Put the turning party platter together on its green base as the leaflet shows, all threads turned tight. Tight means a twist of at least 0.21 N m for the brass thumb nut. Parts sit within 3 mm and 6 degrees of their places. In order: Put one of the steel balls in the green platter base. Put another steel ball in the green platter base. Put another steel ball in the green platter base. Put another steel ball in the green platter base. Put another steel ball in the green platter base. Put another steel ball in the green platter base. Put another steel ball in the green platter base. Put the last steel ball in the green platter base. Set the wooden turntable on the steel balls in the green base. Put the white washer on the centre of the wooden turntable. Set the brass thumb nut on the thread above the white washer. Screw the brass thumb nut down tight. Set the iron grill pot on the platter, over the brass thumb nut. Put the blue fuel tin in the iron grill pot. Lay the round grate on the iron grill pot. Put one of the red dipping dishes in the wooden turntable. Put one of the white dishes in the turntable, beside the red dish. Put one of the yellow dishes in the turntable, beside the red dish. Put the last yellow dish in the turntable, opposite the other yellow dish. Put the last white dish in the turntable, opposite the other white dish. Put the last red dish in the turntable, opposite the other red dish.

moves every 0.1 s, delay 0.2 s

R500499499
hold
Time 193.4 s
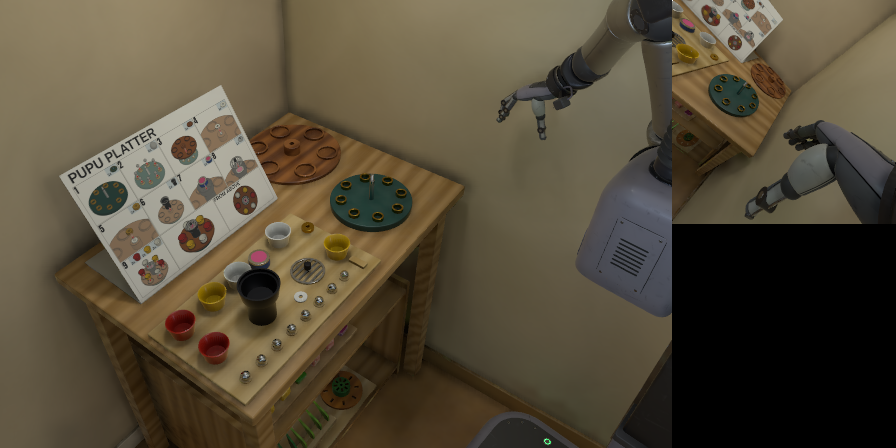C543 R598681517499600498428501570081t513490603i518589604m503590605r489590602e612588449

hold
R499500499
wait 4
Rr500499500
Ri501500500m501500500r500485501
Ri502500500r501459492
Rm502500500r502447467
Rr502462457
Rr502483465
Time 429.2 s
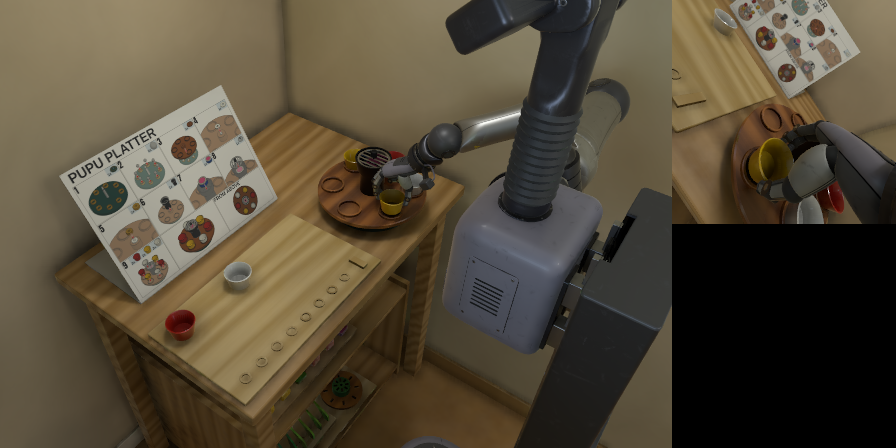C543 R532722507500600500411500545048t512509604i520570605m505569605r491536548e622651489

R498503501
R498505500
R499506499
R499506499
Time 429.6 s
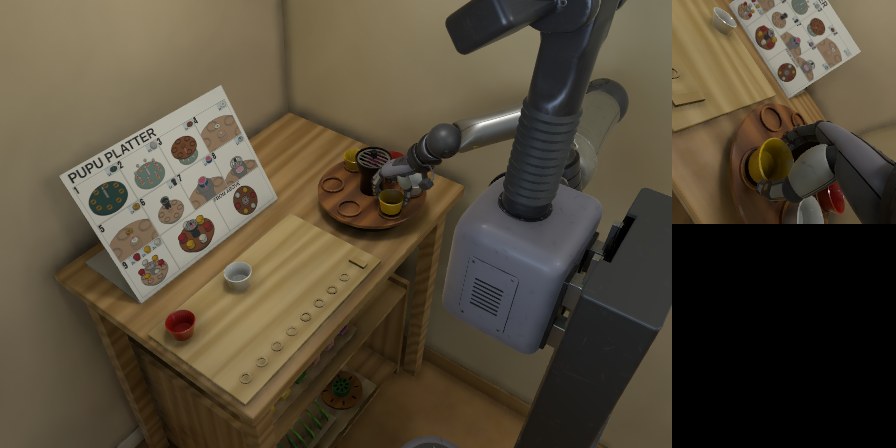C543 R531723508500600500411500545048t512509604i520570605m505569605r491536548e622651490

R499507499
hold
R500504499
hold
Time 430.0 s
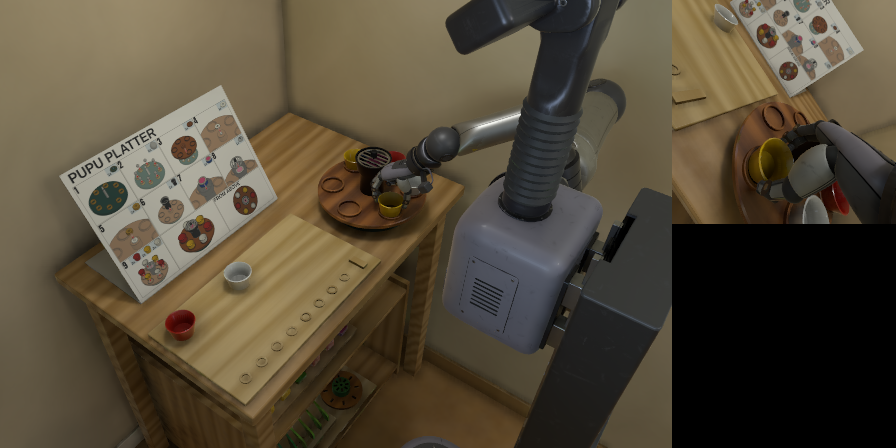C543 R531725507500600500411500545048t512509604i520570605m505569605r491536548e621652490

R500500499t502512499i498493500r500501499
hold
hold
hold
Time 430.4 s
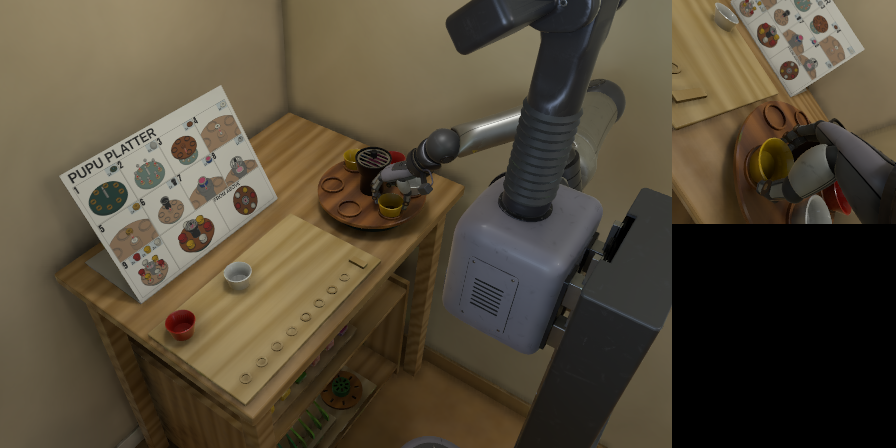C543 R531725507500600500411500545048t513509604i520570605m505569605r491536547e621652490

R499501500t501511499i500494500m500495500
R499502500t500505500i500497500m500498500
R499503499t500499500i500501500m500501500
R500503499t500498500i500502500m500502500
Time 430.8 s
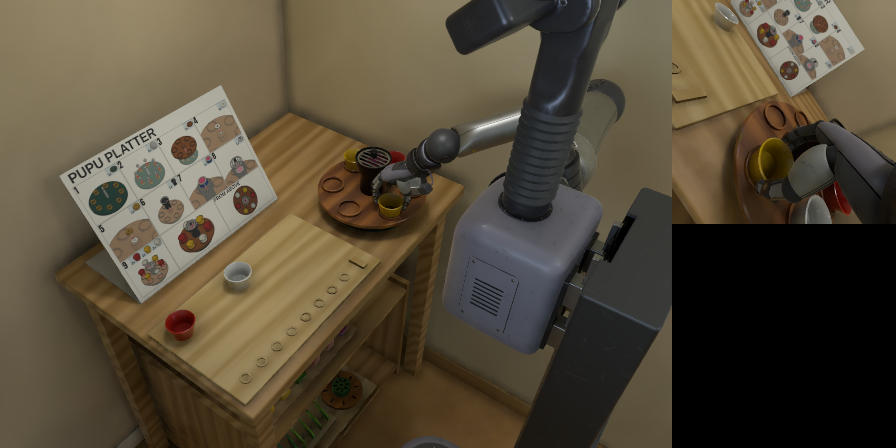C543 R531725508500600500411500545049t513508604i520570605m505569605r491537547e621652490

R500502499t500497500i500503500m500503500
R500498499t500496500i500504500m500504500
R499493499t500492500i500508500m500508500r500499503
R498488499m500507500r500498505
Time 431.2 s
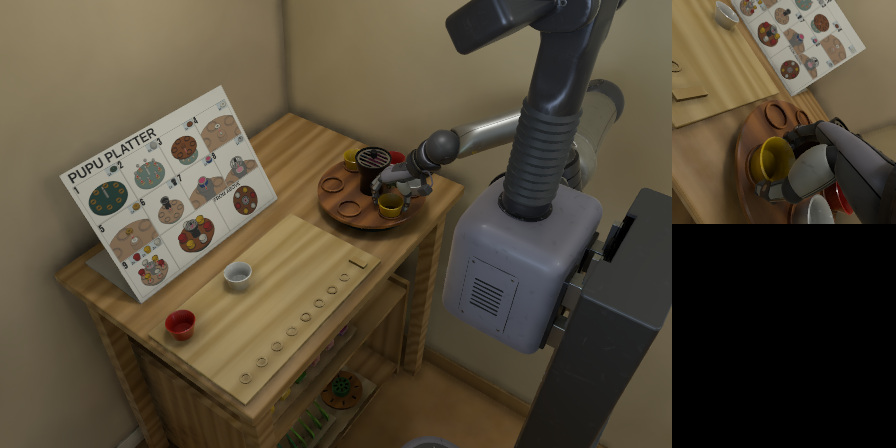C543 R531726508500600500411500545054t513506604i520573605m505572605r491537547e621652490

R494478496r500498506
R486470492m500502500r500498505
R471473484500501500500m500501500r500499504
R455484475
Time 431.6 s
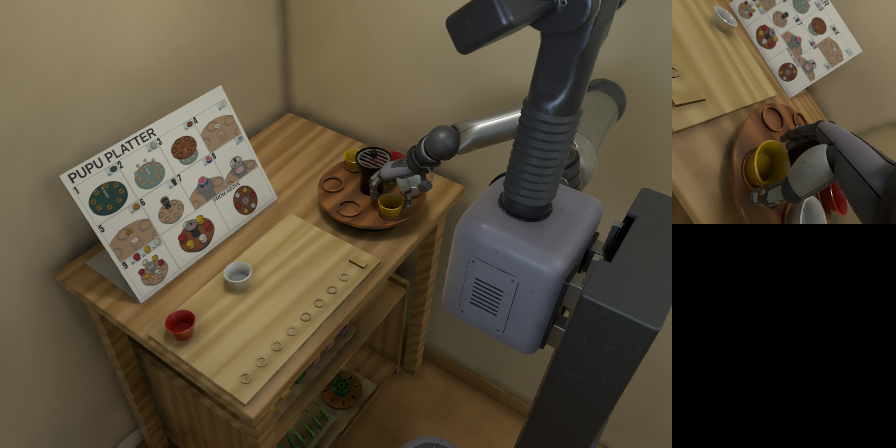C543 R530721507500600500411500545067t513499604i520579605m505579605r491534553e621651490

R444495469500502500500
R438502466e441522525
R436505465500502500500e434522522
R436506464500502500500e429525516
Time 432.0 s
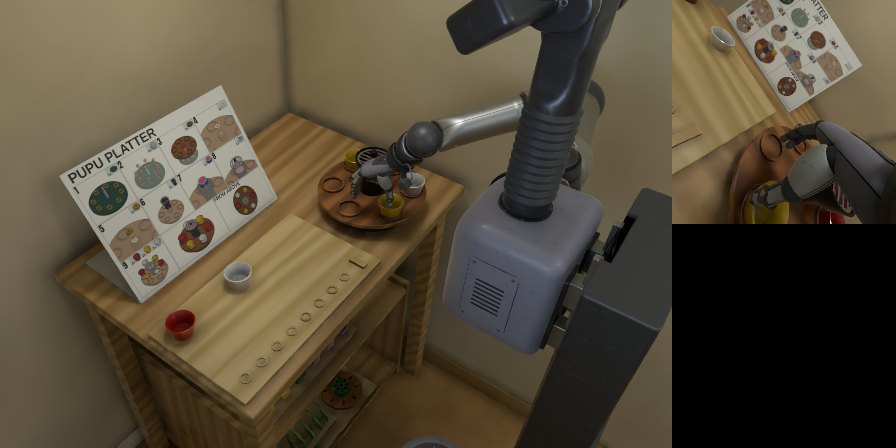C543 R513718498500600500412500547068t513499604i520579605m505579605r491534555e609655497

R436506463500502501500
R436507463501502501500
R436507463501502501500
R436507464501502500500
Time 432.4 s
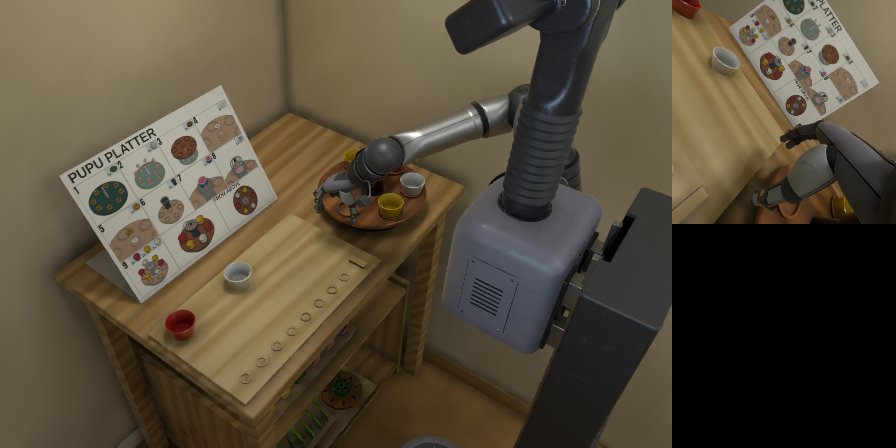C543 R496720488500600500412501548068t513499604i520579605m505579605r491534555e587662501

R436507464500502500500e428517486
R436507463500502500500e430516480
R437507463500502501500e432516474
R437506463500502501500e435512470
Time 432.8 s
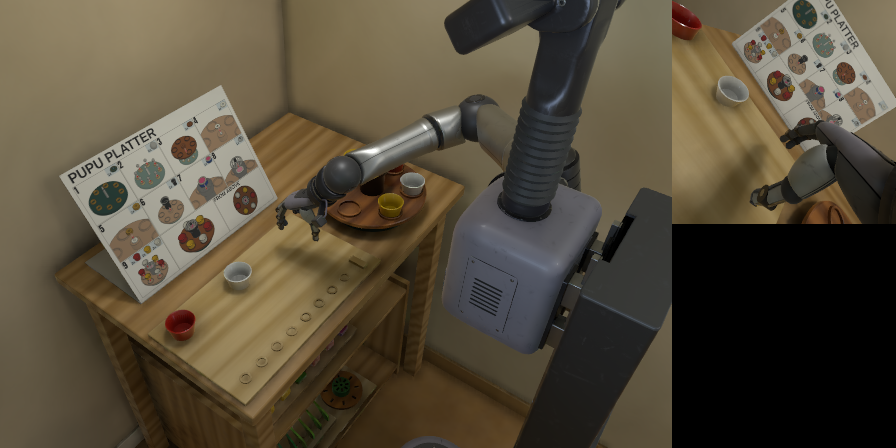C543 R473723477501600500414501551068t513499604i520579605m505579605r491534555e564667498

R440507465e440509467
R445508468500502500500e446508465
R458512475
R471514482
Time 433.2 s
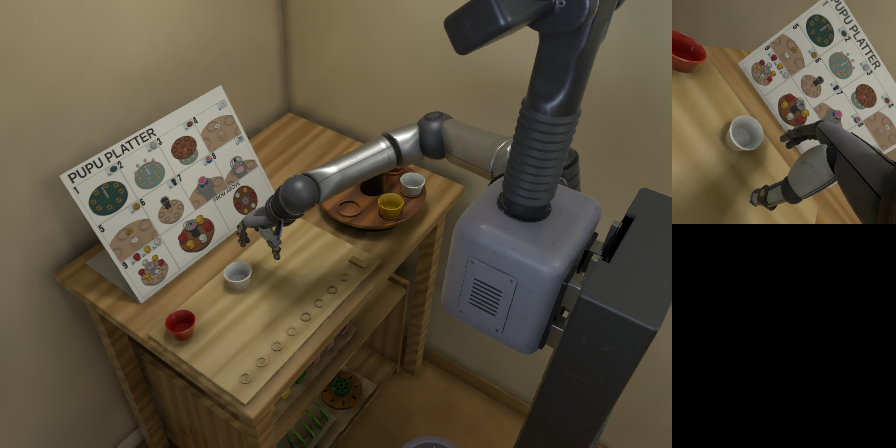C543 R457725468500600500415501552068t513499604i520579605m505579605r491534555e545670489

R485511490
R493506495501500501500
hold
hold
